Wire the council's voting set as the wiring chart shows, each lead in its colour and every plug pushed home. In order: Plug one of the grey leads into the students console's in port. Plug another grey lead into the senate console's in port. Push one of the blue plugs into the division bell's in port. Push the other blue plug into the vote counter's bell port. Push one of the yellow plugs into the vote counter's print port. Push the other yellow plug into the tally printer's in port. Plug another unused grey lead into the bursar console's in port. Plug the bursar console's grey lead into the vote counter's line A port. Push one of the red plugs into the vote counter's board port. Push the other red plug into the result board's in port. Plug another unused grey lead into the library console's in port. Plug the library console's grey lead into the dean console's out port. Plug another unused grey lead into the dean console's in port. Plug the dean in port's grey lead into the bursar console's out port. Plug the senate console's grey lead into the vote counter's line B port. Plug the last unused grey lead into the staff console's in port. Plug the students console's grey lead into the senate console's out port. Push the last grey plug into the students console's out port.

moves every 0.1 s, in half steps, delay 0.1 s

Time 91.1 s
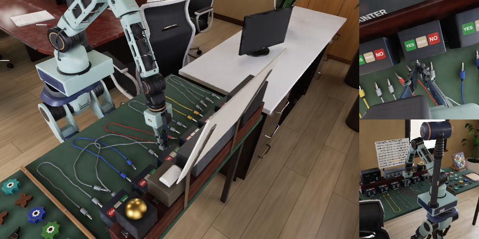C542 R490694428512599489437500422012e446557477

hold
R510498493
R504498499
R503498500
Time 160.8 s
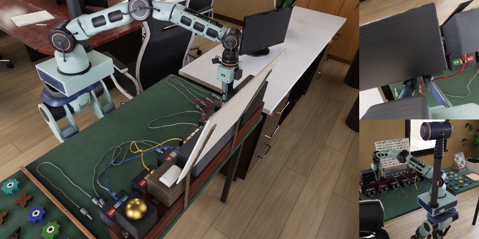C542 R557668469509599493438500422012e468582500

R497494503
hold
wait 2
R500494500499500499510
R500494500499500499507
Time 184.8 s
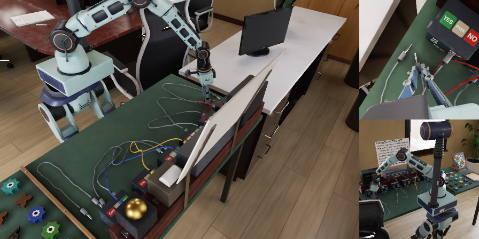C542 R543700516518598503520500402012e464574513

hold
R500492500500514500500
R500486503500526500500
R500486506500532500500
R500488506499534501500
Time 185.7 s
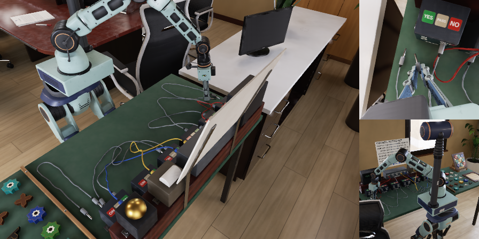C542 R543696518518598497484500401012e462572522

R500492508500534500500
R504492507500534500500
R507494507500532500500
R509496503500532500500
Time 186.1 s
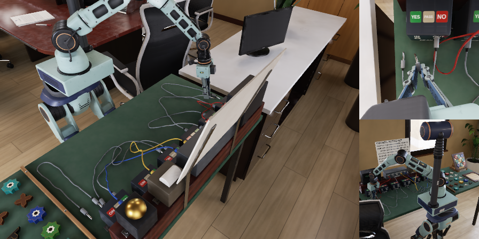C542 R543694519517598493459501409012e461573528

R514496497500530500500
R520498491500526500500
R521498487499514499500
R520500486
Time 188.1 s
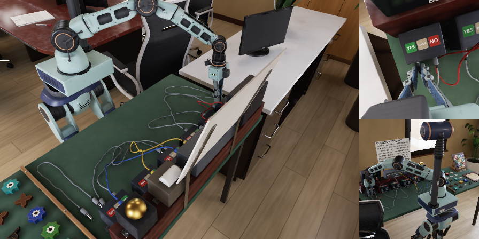C542 R558693509512599490437500422012e470590523

R510500493
R504500499
hold
R503500497
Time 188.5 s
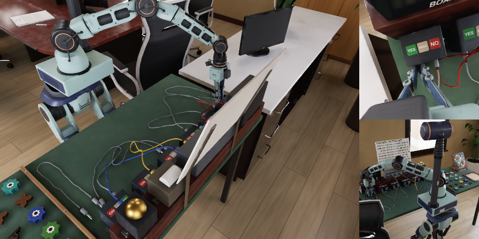C542 R558693509513599490437500422012e469589523

hold
hold
R500498500
R499498501497500497510
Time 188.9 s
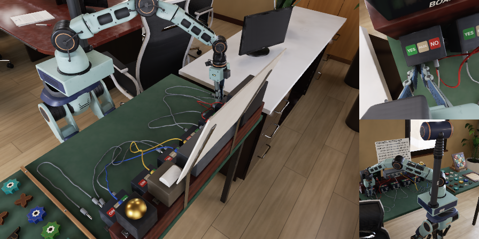C542 R558693509513599490437501422012e469588523

R497498503499500499509
hold
hold
R500498500
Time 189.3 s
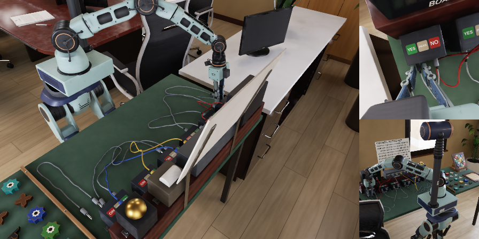C542 R557693510514598490437501422022e469587524

R499482501
R497466509
R496466533
R497476558500502500500
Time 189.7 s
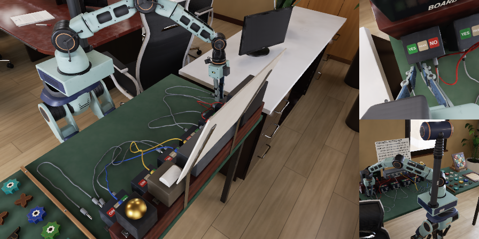C542 R557689510514598489437501422022e467585525

R494484569500504500500
R490488568
R488494552
R489498534
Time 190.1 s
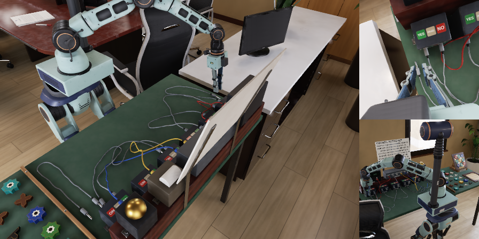C542 R556685524514598489436501423022e465582532

R495500514
hold
hold
R496514504499502501500
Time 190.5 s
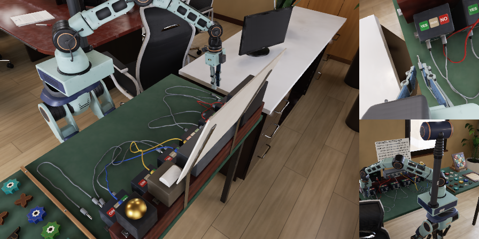C542 R554685529514598489436501423022e464582535

R492528509
R490544510
R492550506
R494550503
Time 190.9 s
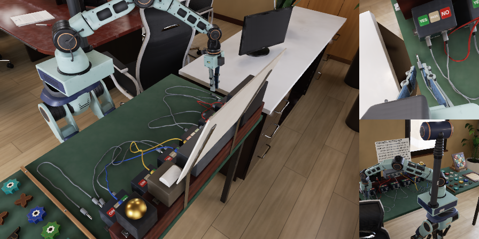C542 R553690530514598488435500424022e464584536

R499542501
R500526500
R500512500
hold
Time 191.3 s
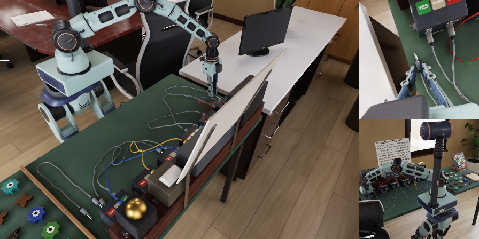C542 R552700531513598488435500424022e466589537

R500500500
R500500500500500500478
hold
hold
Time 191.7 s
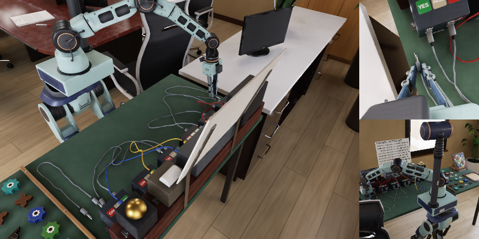C542 R552700531514598489435500424016e466589537

hold
hold
hold
hold
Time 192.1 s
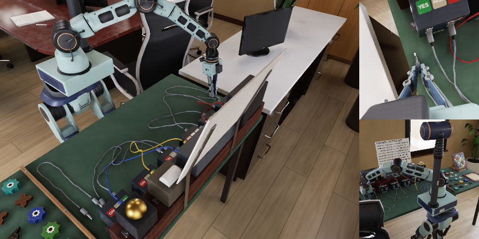C542 R552700531514598488435500424012e466589537

hold
R493476493e492480506
R483450483
R463438467
R440442447
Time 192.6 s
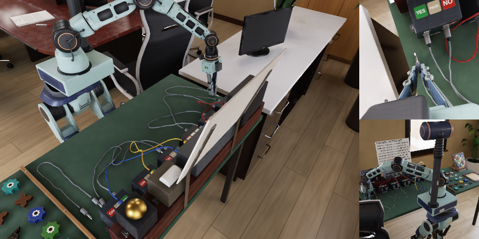C542 R551695529514598489435500424012e464584537

R428456436500498503500
R426470430
R425482425
R424490420499498501500
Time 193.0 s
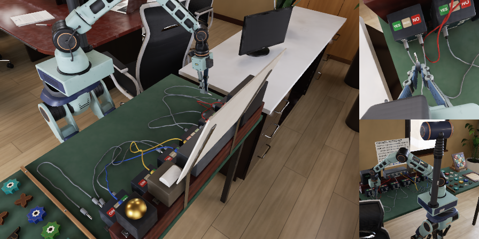C542 R536685516514598489436501423012e455565532

R427500417
R434510416
R445522413500498503500
R458534414
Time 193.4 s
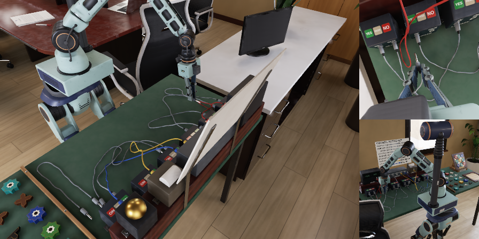C542 R520684498514598489437500423012e449555522

R484540431
R504540448
R515524464
R520508477
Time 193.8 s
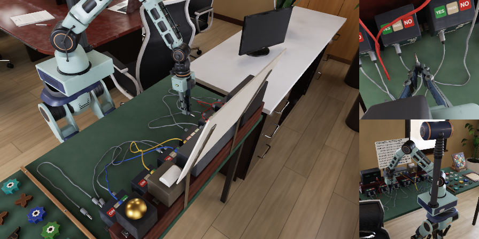C542 R515693482513599489438500422012e453558511

R515500487
R508500494
R504500499
hold
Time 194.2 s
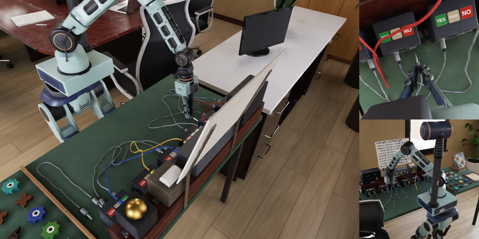C542 R518694478513598489438500422012e455560509

hold
R508500494
R515500490500500497500
R518500487
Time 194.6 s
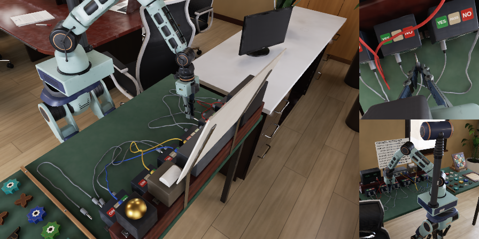C542 R519694477514598489438500422012e455560509

R520498483
R524498478
R531500477
R534500474
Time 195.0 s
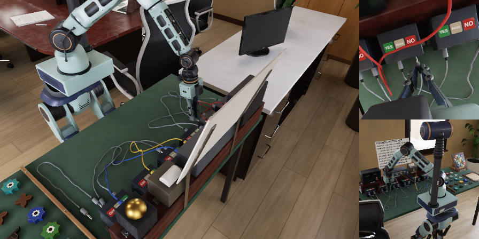C542 R524693474514598489438500422012e457563507

R535500473
R535498473
hold
R511498491
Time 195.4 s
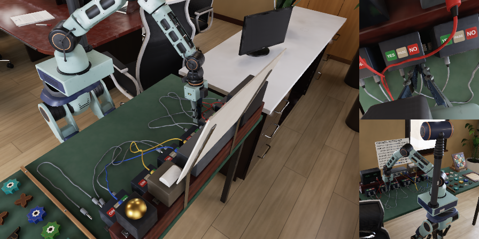C542 R527694471512599490438500422012e460566504

R504498496
R503498497
hold
R503496497
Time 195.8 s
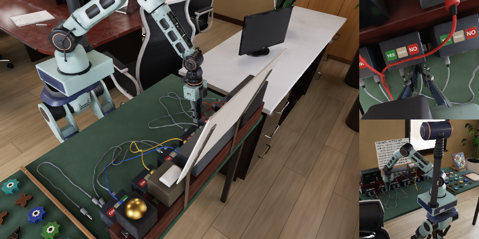C542 R527694471514599489438500422012e459565504

hold
hold
R500496500
R499496501499500499510
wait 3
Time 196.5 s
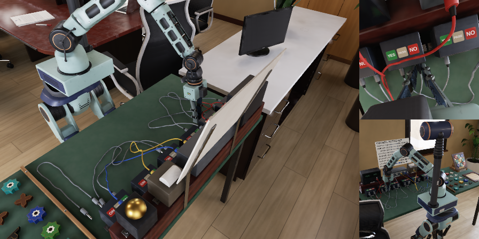C542 R527693471514598489438500422021e459565505

R499498501
R497482503
R492462503
R480442495e469462509
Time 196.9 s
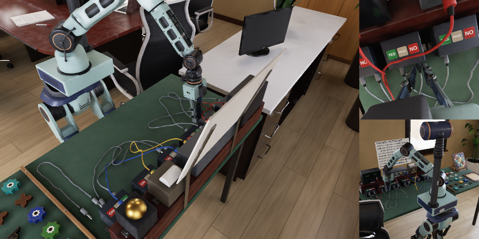C542 R527692472514598489438500422022e458564505

R467434482500502500500
R451436467500504500500
R436448454500504500500
R429466444501504501500
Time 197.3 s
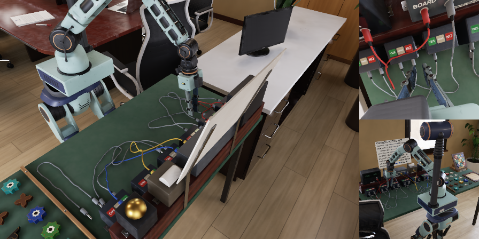C542 R520678468515598488437500423023e449554505

R427482437500504503500
R430498434499506501500
R431506433500506500500
R431516430501504501500
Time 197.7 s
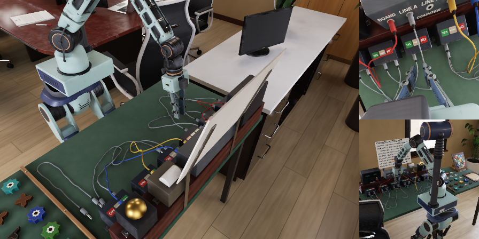C542 R504674455514598488434500425023e440546499

R437522430500504503500
R443528430499504501500
R445532430500504500500
R458530437
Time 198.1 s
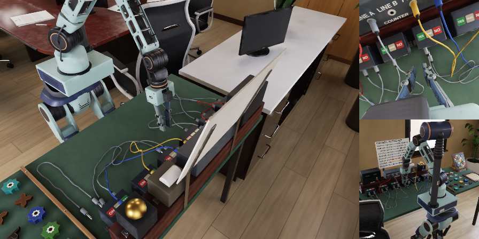C542 R489678439513598488432500427023e437546488

R467528448
R477522464
R486514475
R494508486
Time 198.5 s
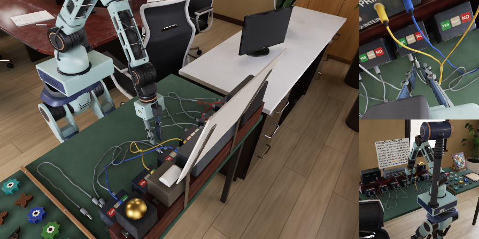C542 R481685427513598488431500428023e436548478

hold
hold
hold
R496526504499496501495
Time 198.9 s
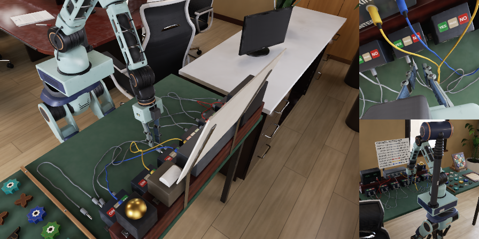C542 R481686426513598488431500428023e436549477

R496550507499492501500
R497548506500492500500
R500530503
R509516514
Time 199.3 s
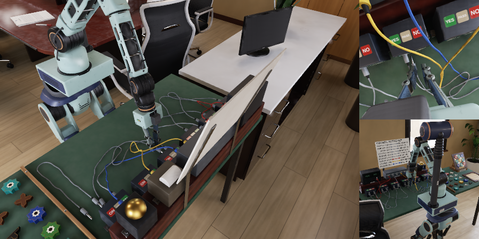C542 R480694427513598488434499425018e438553473

R522504524
R516500518
hold
R501500501500500500500
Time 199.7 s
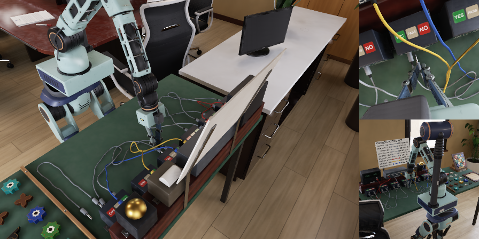C542 R483695430513598488434499425016e441554475

hold
hold
R501516501
R501530501
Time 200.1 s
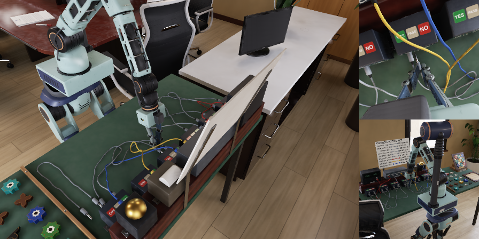C542 R483696430513598487434499425016e441554475

R500526500
R500516500
R499516499500500500491
R497516500501500501491
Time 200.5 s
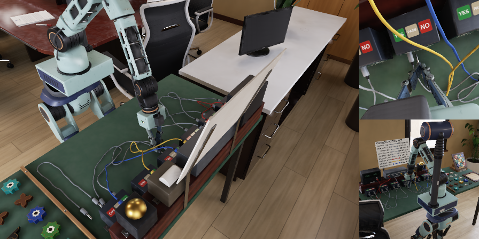C542 R483698430514598487434499425015e442556473

R497516500501500501491
R501516501500500500495
R500516503500500500495
hold
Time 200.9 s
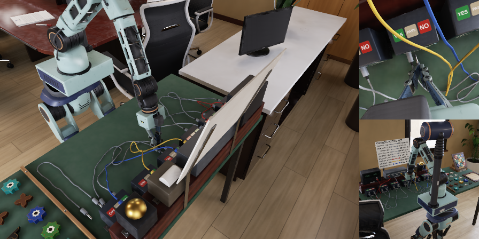C542 R483698430514598487434499425003e442556473

R501518501501500501494
hold
hold
hold
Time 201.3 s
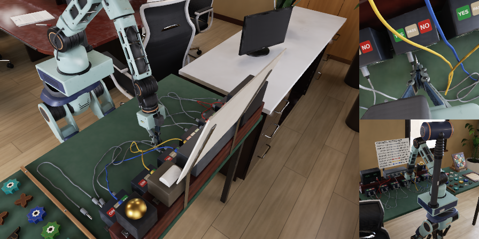C542 R483698430514598488434499424000e442556474

hold
hold
R499508501
R500498503
R499490504
